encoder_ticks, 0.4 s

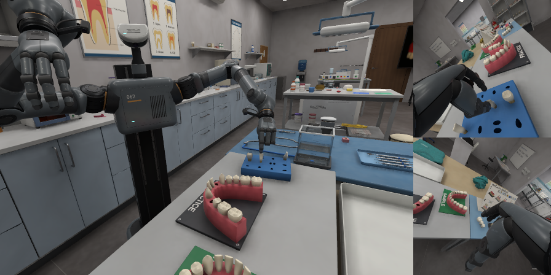R joints 62 74 -18 116 77 -103 47, 547 -260 365, 0 0 -100, 100 0 0, 96, tips 17 -13 122, 29 106 123, 6 107 125, -18 107 121. L joints 87 111 -102 120 135 -23 -40, 521 344 91, 17 -21 -96, -79 55 -26, 13, tips 17 -25 123, 25 -67 125, 6 -44 75, -13 -41 67. Torso joints 607. Base. Camera 1055 -202 410, -83 45 -33, 49 87 -5
2753,2886,1842,3364,2922,881,2586,96,17,-13,122,29,106,123,6,107,125,-18,107,121,3034,3313,888,3412,3589,1791,1594,13,17,-25,123,25,-67,125,6,-44,75,-13,-41,67,607,0,0,2048

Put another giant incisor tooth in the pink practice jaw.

2753,2885,1842,3364,2922,881,2586,96,17,-13,122,29,106,124,6,107,125,-18,107,121,3019,3296,882,3406,3579,1809,1606,13,17,-26,123,26,-67,125,6,-44,74,-13,-41,66,607,0,0,2048
